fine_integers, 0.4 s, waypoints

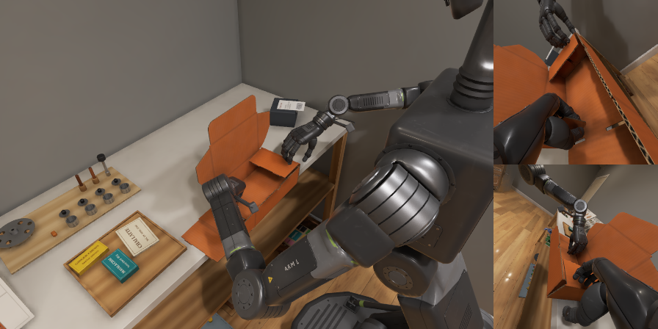R 412 -152 903, 12 27 -95, 34 89 30, 54, tips 15 13 124, 21 81 126, 4 81 124, -12 81 122, -27 83 109. L 490 98 839, 28 -1 -96, -24 97 -7, 0, tips 17 -38 124, 21 -52 126, 5 -50 125, -12 -48 121, -27 -50 108. Base. Camera -68 613 1639, 53 -56 -64, -75 -66 -5
41183,-15195,90339,5545,29836,4535,5372,1457,1254,12449,2062,8136,12584,428,8114,12373,-1230,8145,12176,-2727,8321,10934,49041,9831,83926,-3543,28388,-587,0,1664,-3830,12381,2108,-5151,12583,491,-5001,12452,-1180,-4810,12086,-2690,-4960,10834,0,0,0

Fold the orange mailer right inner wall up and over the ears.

41047,-15597,88501,5648,30140,4003,5157,1454,1213,12460,2079,8141,12488,428,7614,12673,-1227,8100,12179,-2698,8302,10928,48947,9839,83045,-3479,28495,-473,296,1718,-3516,12394,2282,-5360,12575,492,-5233,12441,-1174,-5153,12070,-2690,-5260,10834,5,-1,-1
